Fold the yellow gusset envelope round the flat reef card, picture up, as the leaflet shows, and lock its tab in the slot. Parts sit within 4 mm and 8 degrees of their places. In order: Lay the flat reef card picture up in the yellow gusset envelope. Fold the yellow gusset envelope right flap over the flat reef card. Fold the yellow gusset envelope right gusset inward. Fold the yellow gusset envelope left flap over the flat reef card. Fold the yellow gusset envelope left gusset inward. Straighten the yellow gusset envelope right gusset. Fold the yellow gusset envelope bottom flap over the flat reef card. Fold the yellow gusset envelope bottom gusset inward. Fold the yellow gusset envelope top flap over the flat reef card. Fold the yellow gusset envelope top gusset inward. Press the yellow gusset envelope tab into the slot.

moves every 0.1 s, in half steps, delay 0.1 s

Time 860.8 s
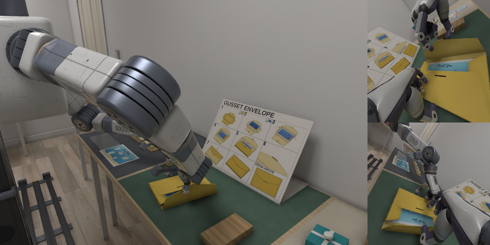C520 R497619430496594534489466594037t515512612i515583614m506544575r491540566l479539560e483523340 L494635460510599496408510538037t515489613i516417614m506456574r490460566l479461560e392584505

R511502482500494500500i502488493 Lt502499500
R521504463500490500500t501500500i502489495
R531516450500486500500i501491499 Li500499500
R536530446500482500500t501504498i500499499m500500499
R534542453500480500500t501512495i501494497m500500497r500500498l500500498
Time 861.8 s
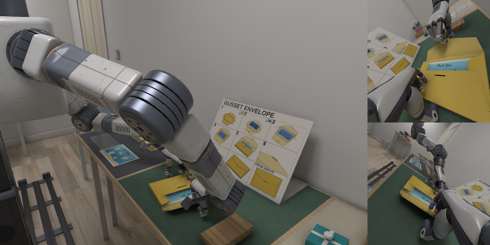C520 R508632415488594532468466588015t517525607i518566608m506544574r490540566l479539560e488530349 L494635460510599496408511539037t516489613i515417614m506456574r490460566l479461560e392584505

R504520502t501503500i500499500m500500501r499500500l501500500
R503512503m500500501r500500501l500500501
Rt500500501i499506503l500500501
R500504503496500498500
R498506501481500493500
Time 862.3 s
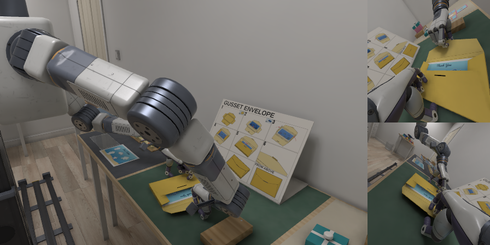C520 R509636416487594531465466587009t517529606i518564608m506543574r490540566l478539560e490534354 L494635460510599496408510539037t516489613i515417614m506456574r490460566l479461560e392584505

R498510501466500487500 Lt500501500
R500510500462500483500 Li499501500
R500510500466500484500e511472507
R502510499473500489500e509484511
R502510499481500493500e509490514 Lt500499500i500501500
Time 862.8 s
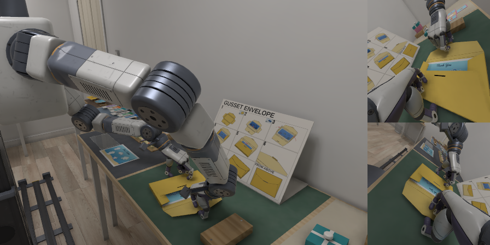C520 R509638415498600504462495593010t517529607i518565607m506543574r490540566l479539560e492527354 L494635460510599496408510539038t515490613i514417614m506456574r490460566l479461560e392585505

R500506500486500493500e506492508
R498504501488500495500i499500501
R500504500
Ri499501502 Li501501501
Ri499502502
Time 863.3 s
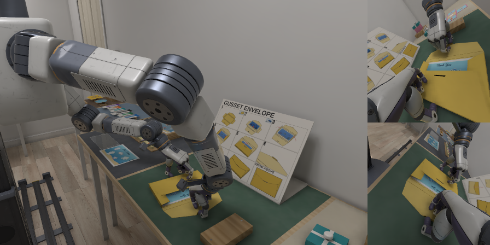C520 R509639415502600494463506593009t517529606i518563607m506543574r490540566l479539560e494524356 L493635460510599496408510538037t515489613i514417614m506456574r490460566l479461560e392585505

Lt501500500
hold
R500504500497496500500i499503502e500504503
R500504500496494498500e501502504
R498504504496496498500i499503502
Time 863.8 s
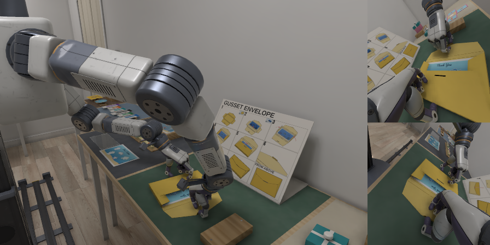C520 R509639415503600493461507592009t517529606i518564607m506543574r490540566l479539560e494524356 L494635460510599496408510538037t515489613i515417614m506456574r490460566l479461560e392585505

R497504505i499503503e499506498
R496506508501500502500t501500500e495512494
R495506507507500505500i499504503e493516495
R497506505512500505500e493518495 Lt500499500
R497508503514500507500i499505502
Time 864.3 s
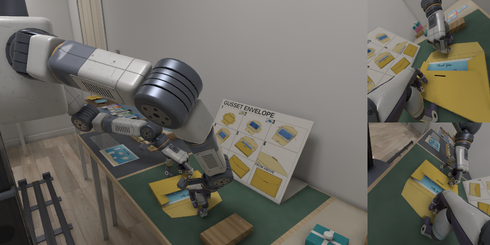C520 R509639416501600495460505592009t518529606i518563608m506543574r490540566l479539560e493526356 L494635460510599496408510538037t515489613i515418614m506456574r490460566l479461560e392584505

R500506500511500504500
R500504500507500502500i499505502
R500494500508500504500t499500500
R500482497514500507500 Li500500499
R504468489525508511500i499500500
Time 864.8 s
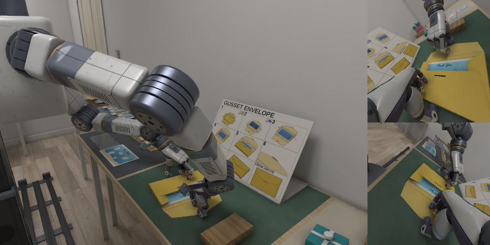C520 R509638417498600504460495592011t518530606i517568610m506543574r490540566l479539560e491528354 L494635460510599496408511538037t515489613i515418614m506456574r490460566l479461560e392584505

R507462484530514511500i501497498 Li500499500
R507474486522510508500
R503490495508504504500
hold
Ri500499500
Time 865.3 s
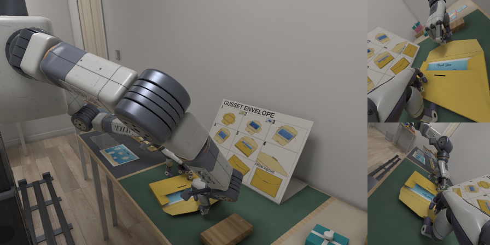C520 R509632415492598521467478592010t517529606i518565608m506543574r490540566l479539560e487529347 L494635460509599496408510538037t515489613i515417614m506456574r490460566l479461560e392584505

hold
hold
Li500501501
R498500501 Lt500501500
hold
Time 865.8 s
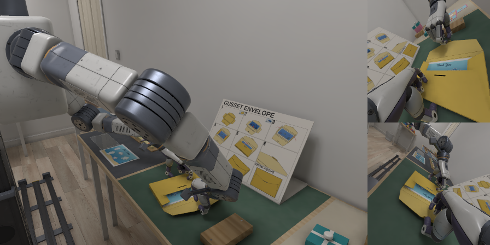C520 R509632415492598520467478592010t517530606i518565608m506543574r490540566l479539560e487529347 L494635460510599496408510538037t515489613i515417614m506456574r490460566l479461560e392584505

hold
hold
R502502499508506504500t499489501i498512500 Lt500499500
R502504496515510506500t497483507i497518506
R500508494517512504500
R499510498514514504500t498490504 Li499500500
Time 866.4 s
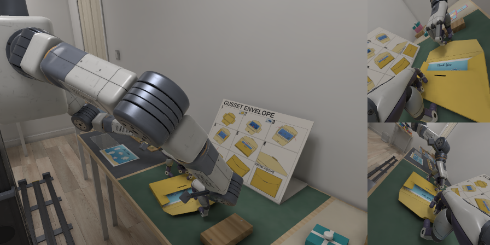C520 R509632415491596526471473592024t516521608i516575610m506543574r490540566l479539560e486530346 L494635460510599496408511538037t515489613i515417615m506456574r490460566l479461560e392584505

R497514503508514501500t500496501
R495516507503510500500
R493512511
R493506516500502500500t499500500
R490502522t501499501
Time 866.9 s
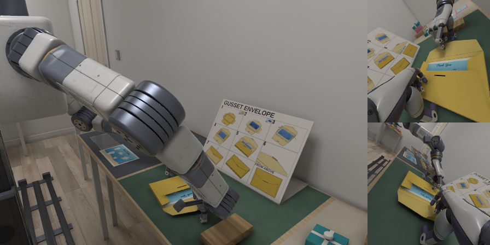C520 R508635416493594533480466592037t514512612i515583614m506543574r490540566l479539560e484533345 L494635460510599496408510539037t515489613i515417614m506456574r490460566l479461560e392584505

R486496527 Li500501500
R485480531
R483464533501502502500
R485454531500512500500
R486452533500522500500
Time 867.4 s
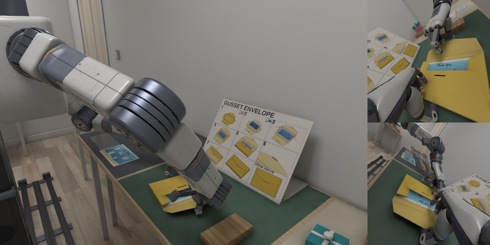C520 R505631423493594533481466592038t515510613i515583614m506543574r490540566l479539560e484531345 L494635460510599496408510539037t515489613i515417614m506456574r490460566l479461560e392584505

R483458535502532499500
R480468538502536499500
R479480534503532500500t500501500
R482488531506528500500
R485494529507524499500e476530484 Lt501500500
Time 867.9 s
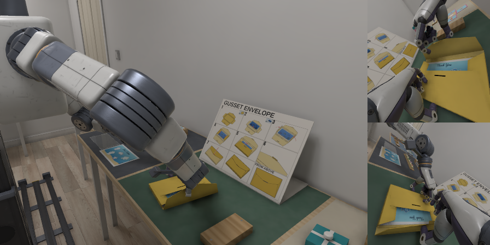C520 R500621432502594534506466594038t515510613i515583614m506543574r490540566l479539560e480528338 L494635460510599496408510539037t515489613i515417614m506456574r490460566l479461560e392584505

R487500522507520499500e471538485 Li501500500
R489502518509518498500e463546481
R490504513509518498500e452554480
R492506515509518498500e439568481 Lt500500499
R492510509510518497500
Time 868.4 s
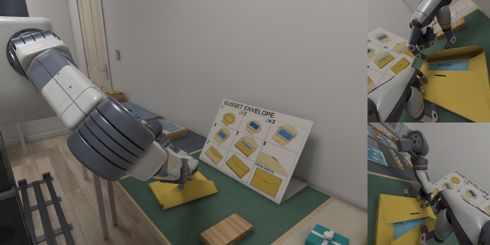C520 R497621438509591539522459589037t515511613i515583614m506543574r490540566l479539560e471539333 L494635460509599496408510538037t515489613i516417614m506456574r490460566l479461560e392584505

R496518495512524495500 Li499500500
R500526484512528492500
R504530481506530495500
R510528478499530498500e335610535 Lt501500501i500500501
R511528473491528505500e338604559
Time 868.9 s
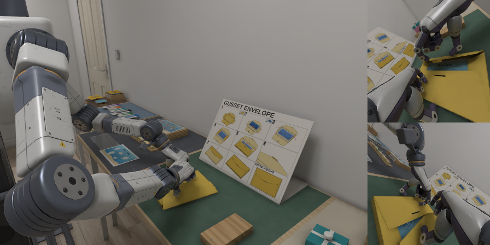C520 R496625437522587544538451578037t515511613i515583614m506543574r490540566l479539560e444562331 L494635460509599496408510538037t515489612i515417614m506456574r490460566l479461560e392584505

R512524477484524509500e368588580
R514518483481512511500e431556564
R517512489485490510500t501499500e527502504 Lt500499500
R518506493494474505500
R516506491504472499500e601440446
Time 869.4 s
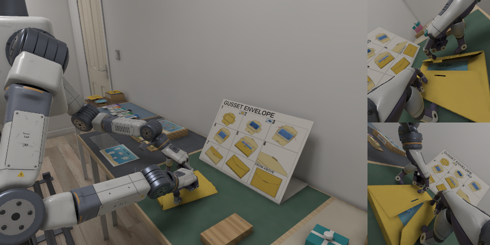C520 R499631431520593530551464578037t515511613i515583614m506543574r490540566l479539560e421578342 L493635460510599496408511538038t515490613i515417614m506456574r490460566l479461560e392584505

R512506490510476497500t499500500e568456469
R512506490510478494500e520494499
R509508498513476494500e486530527 Li500499500
R505510503519474494500e480544541
R502506509515478496500e492530533
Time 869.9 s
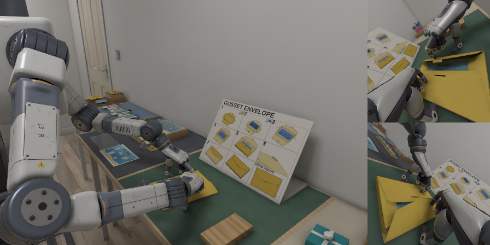C520 R502633430515590541531457585037t515511613i515583614m506543574r490540566l479539560e433573337 L494635460510599496408511538037t515489613i515417614m506456574r490460566l479461560e392584505

R499502511506486498500i500500501
R498502513500490500500i501500501
R496502511500494500500
R499500508497496500500t501499500 Li500500501
R500496506496498501500
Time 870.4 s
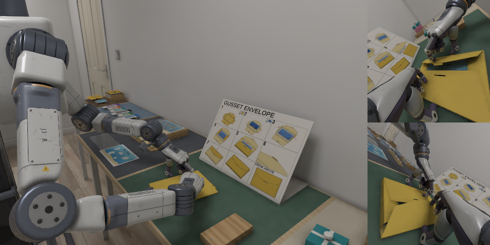C520 R502633432511587548519451585037t514511613i515582615m506543574r490540566l479539560e434577342 L494635460510599496408510538037t515489613i515417614m506456574r490460566l479461560e392584505

R500494506493500501500 Li500501501
R500494506491500502500
R498494507487498503500
R496496508484496503500 Lt500500499
R496498508483494504500t502501500i499501499
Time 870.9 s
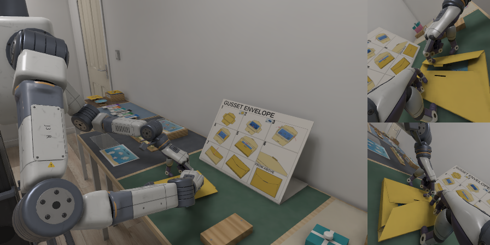C520 R501632433509591542518458589038t514510613i516582615m506543574r490540566l479539560e439573340 L494635460510599496408511538037t515489613i515418614m506456574r490460566l479461560e392584505

R494500508478492505500
R494500508483494504500t502502500 L500502500499500496500t501499500i500499500
R492502506488496502500 L497500500496500493500i499498500
R492502506491496502500 L497500500495500491500
R495502510493498501500t502502499e520492502 L499498498495500491500t502499500
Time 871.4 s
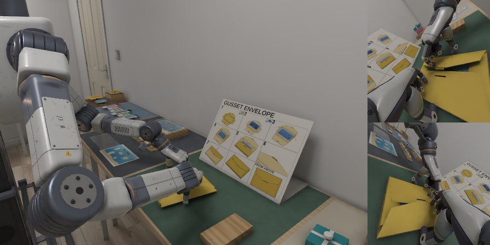C520 R500632435504596528514472595039t515510614i515583614m506543574r490540566l479539560e449567338 L494635460513599495409514538037t514489613i515418614m506456574r490460566l479461560e390585505

R498500507496500501500e514494501 Li501500500
Ri500499501
Rt501503499
Lt503499500
R500502503i501499500
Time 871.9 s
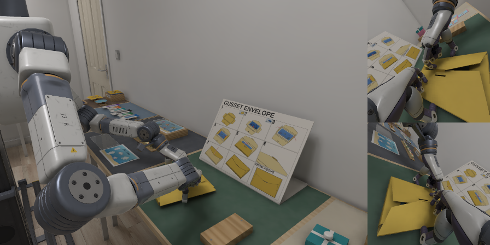C520 R499632435503597524513476596038t515510614i515583614m506543574r490540566l479539560e451566338 L493634460516598493409518538037t514489613i515417614m506456574r490460566l479461560e389586506

hold
R498500504t502503499
R498500507503500500500 Lt504499501
R496500508
R496500508504500499500
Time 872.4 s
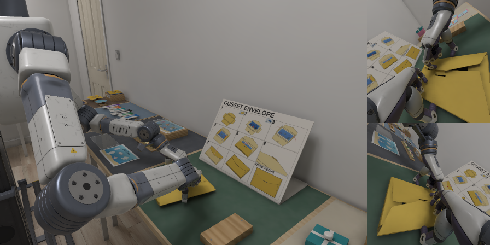C520 R499632436503597525513475596038t515510613i515583614m506543574r490540566l479539560e451566338 L493634461516598493409518538037t514489613i515417614m506456574r490460566l479461560e389586506

R496500508t502503499 Lt504499500
hold
hold
Rt501502499
hold
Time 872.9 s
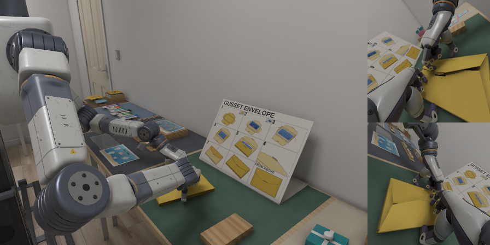C520 R498632437504596526513474596036t516512613i515583614m506543574r490540566l479539560e451567338 L493634461516598493409518538038t515490613i515417614m506456574r490460566l479461560e389586506

Lt504498500
Rt501501500
hold
hold
R500500500t500501501
hold
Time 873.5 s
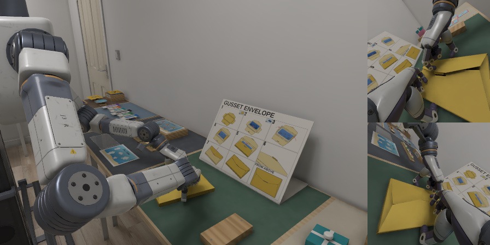C520 R498632437504596526513474596037t515512612i515583614m506543574r490540566l479539560e451567338 L493634461516598493409518538037t516489613i515417614m506456574r490460566l479461560e389586506

Rt500501501 Lt502498500
R500502500
Rt501501500 Lt501498499
hold
hold
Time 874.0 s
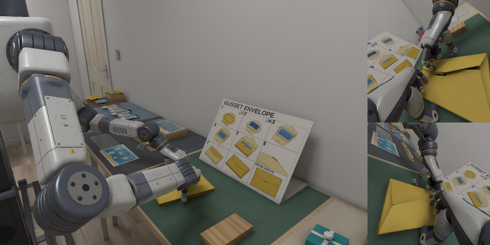C520 R498632437504596526513473596037t515511613i515582614m506543574r490540566l479539560e450567338 L493634460516598493409518538037t516489613i515417614m506456574r490460566l479461560e389586506

hold
R498504501494500502500 Lt501499500
R500504503488500502500
R501506504484500503500
R500506503484502503500 Lt501499500
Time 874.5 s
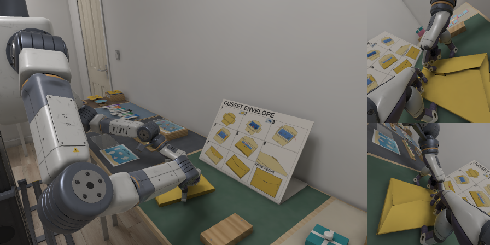C520 R498633437503598521513479597037t515511613i515582614m506543574r490540566l479539560e452566339 L493634460516598493409518538037t516489613i515417614m506456574r490460566l479461560e388586506

R501504502487502500500 L502500499
R501504502492500499500
R500504500496500501500i499500500
Lt500499500
R502502499i499501500
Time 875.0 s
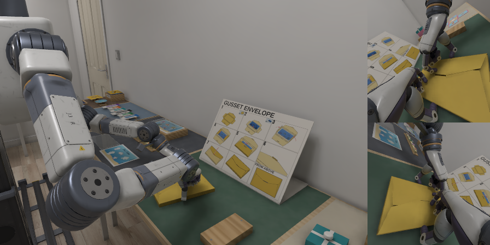C520 R498633437502599513514487598037t515511613i515583614m506543574r490540566l479539560e455566340 L493634460517598493409518538037t515489613i515417614m506456574r490460566l479461560e389586506

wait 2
R500502500497500500500t501500501 Lt501500500
R501504502493500501500i500500501
R500506503491500502500
R501506502491500502500t501500500
R500504500
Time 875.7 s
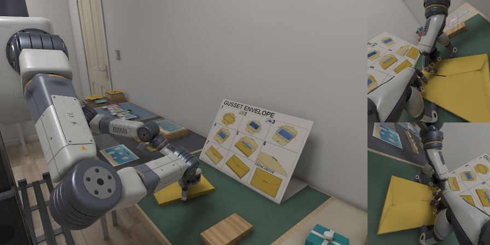C520 R498634437501600509514491599037t516511614i515583614m506543574r490540566l479539560e456567341 L493634460517598493409518538037t515489613i515417614m506456574r490460566l479461560e389586506

hold
R499502498504500499500
R499500498510500499500t500500499
R499498498514500498500
R500496497516500497500
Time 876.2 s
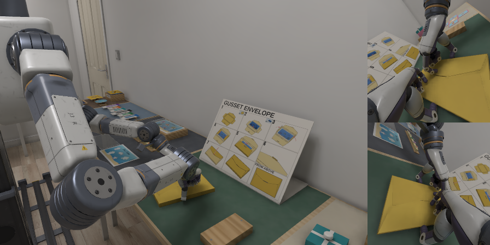C520 R498634437501599510514490599037t516511613i515583615m506543574r490540566l479539560e456566341 L494634460517598493409518538037t515489613i515417614m506456574r490460566l479461560e389586506

Ri500500499
hold
Rt499500501 Lt500500501
hold
L500500500500500497500
R502498496504500499500 L498498504496500493500
